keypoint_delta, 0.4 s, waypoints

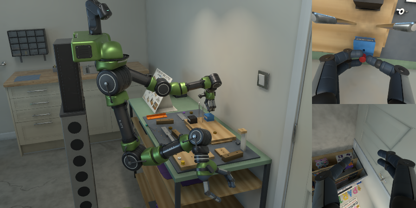R 251 700 895, 62 74 -27, 73 -42 53, 63, tips 0 -41 145, 12 40 146, -12 40 146. L 346 681 1732, 1 100 -5, -26 5 96, 5, tips 0 12 130, 12 -10 131, -12 -11 131. Base. Camera 778, -1 34 94, 100 3 0

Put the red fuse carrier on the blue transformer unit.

R500500500497502498503498503t500500500i500500500m500500500 L499504500502500493499500504t500498499i500501500m500503498 B500500500
